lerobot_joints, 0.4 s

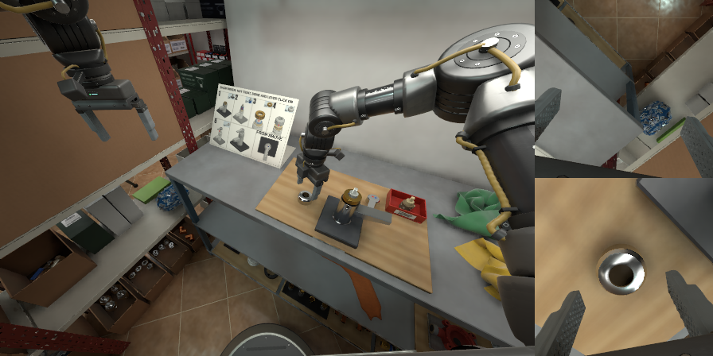R joints 114 15 -127 95 -58 21 54, 554 -159 78, -1 0 -100, -91 -41 1, 75. L joints 139 29 -129 85 -84 42 134, 542 327 309, 0 0 -100, 0 100 0, 110. Torso joints 724. Base. Camera 133 -3 543, 72 -3 -70, -4 -100 0
{"right_j1.pos": 114.0, "right_j2.pos": 14.7, "right_j3.pos": -126.6, "right_j4.pos": 94.8, "right_j5.pos": -58.3, "right_j6.pos": 21.0, "right_j7.pos": 54.3, "right_grip.pos": 68, "left_j1.pos": 138.7, "left_j2.pos": 28.7, "left_j3.pos": -129.4, "left_j4.pos": 85.2, "left_j5.pos": -83.5, "left_j6.pos": 42.0, "left_j7.pos": 133.9, "left_grip.pos": 100, "t1.pos": 723.5, "forward.pos": 0.0, "left.pos": 0.0, "turn_left.pos": 0.0}

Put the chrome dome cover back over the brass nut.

{"right_j1.pos": 113.5, "right_j2.pos": 14.6, "right_j3.pos": -127.0, "right_j4.pos": 94.9, "right_j5.pos": -57.7, "right_j6.pos": 20.1, "right_j7.pos": 51.9, "right_grip.pos": 68, "left_j1.pos": 138.7, "left_j2.pos": 28.7, "left_j3.pos": -129.4, "left_j4.pos": 85.2, "left_j5.pos": -83.5, "left_j6.pos": 42.0, "left_j7.pos": 133.9, "left_grip.pos": 100, "t1.pos": 723.6, "forward.pos": 0.2, "left.pos": 0.0, "turn_left.pos": 0.0}
